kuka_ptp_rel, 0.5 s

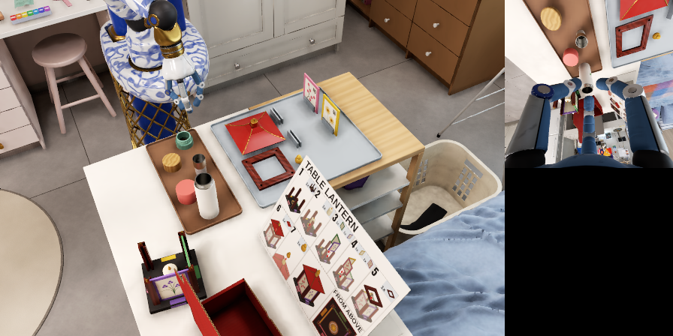R joints -105 -32 -88 116 -45 54 -6, 496 -17 288, 30 2 -95, 71 67 24, 27, tips 0 -21 147, 18 11 146, -19 11 146. Torso joints 591. Base. Camera 1507 -288 1195, -60 27 -75, 45 89 -4

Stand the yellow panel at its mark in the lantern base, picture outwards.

PTP_REL {A1 15.34, A2 25.85, A3 9.30, A4 -5.63, A5 28.05, A6 -1.03, A7 38.92}
GRIP(26.7)
